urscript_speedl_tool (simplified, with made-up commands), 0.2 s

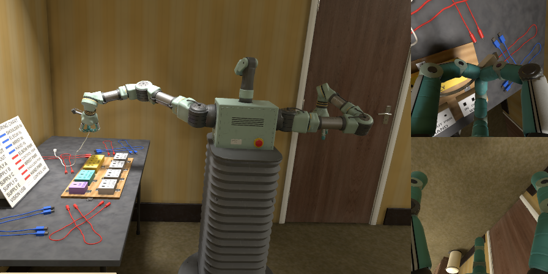R 660 446 1789, 0 100 0, -9 0 100, 142, tips 0 -82 147, 71 41 147, -71 41 147. L -624 525 1803, -23 84 50, -34 -55 76, 2, tips 0 8 130, 8 -2 133, -9 -3 132. Base. Camera 719, 2 27 96, 100 -7 0

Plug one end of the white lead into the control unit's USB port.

right: speedl(in_tool([-0.001, 0.002, 0.001, 0.00, 0.00, 0.00]), a=5)
right: rq_move(0)
right: set_thumb([0.000, 0.000, 0.000])
right: set_index([0.000, 0.000, 0.000])
right: set_middle([0.000, 0.000, 0.000])
left: speedl(in_tool([-0.001, 0.001, 0.001, 0.00, 0.00, 0.00]), a=5)
left: rq_move(255)
left: set_thumb([0.000, 0.000, 0.000])
left: set_index([0.000, 0.000, 0.000])
left: set_middle([0.000, 0.000, 0.000])
set_base([-0.076, -0.108, 0.01])
